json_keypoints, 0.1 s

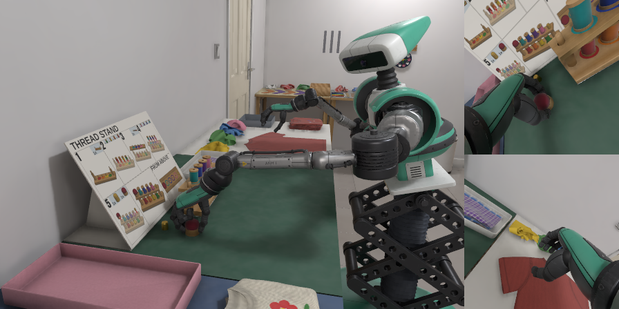R 522 -296 129, 40 -3 -92, 91 -8 40, 47, tips 14 16 124, 21 78 125, 4 78 125, -13 78 122, -28 80 110. L 628 477 19, 0 0 -100, -100 -1 0, 29, tips 15 -23 124, 24 -67 125, 6 -67 125, -10 -41 57, -22 -41 52. Base. Camera 331 1307 496, 21 -93 -30, -97 -22 1
{"right": {"points": [474.8, -292.7, 238.6, 491.8, -293.3, 115.2, 553.0, -298.8, 141.9], "thumb": [14.4, 15.8, 124.3], "index": [20.8, 77.6, 125.1], "middle": [4.2, 77.9, 125.1], "ring": [-12.5, 78.1, 121.9], "little": [-27.8, 79.6, 109.6]}, "left": {"points": [627.3, 477.0, 138.8, 603.1, 476.5, 18.8, 651.9, 476.9, 18.9], "thumb": [15.1, -23.0, 124.0], "index": [23.7, -67.0, 125.3], "middle": [5.7, -66.6, 124.9], "ring": [-9.6, -40.6, 57.5], "little": [-21.6, -40.9, 52.2]}, "base": [0.0, 0.0, 0.000]}

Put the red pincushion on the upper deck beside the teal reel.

{"right": {"points": [474.8, -292.7, 238.6, 491.9, -293.3, 115.2, 553.0, -298.8, 141.8], "thumb": [14.5, 15.6, 124.3], "index": [20.8, 77.7, 125.1], "ring": [-12.5, 78.7, 121.9], "little": [-27.8, 79.4, 109.6]}, "left": {"points": [627.5, 477.0, 144.4, 610.6, 476.6, 24.4, 644.9, 476.8, 24.4], "thumb": [16.2, -42.0, 119.0], "index": [22.3, -57.1, 122.6], "middle": [5.5, -59.5, 122.8], "ring": [-10.6, -41.6, 56.5], "little": [-21.5, -41.6, 50.9]}}
